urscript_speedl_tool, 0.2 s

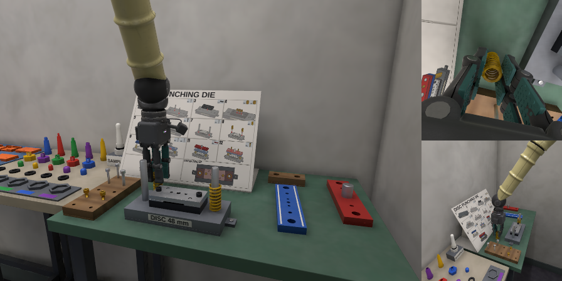R -146 260 666, 0 100 0, -29 0 -96, 24. Base. Camera 1114, 0 24 97, 100 0 0

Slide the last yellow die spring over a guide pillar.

speedl(in_tool([0.001, -0.001, -0.003, 0.00, 0.00, 0.00]), a=5)
rq_move(254)
set_base([0.000, 0.000, 0.00])
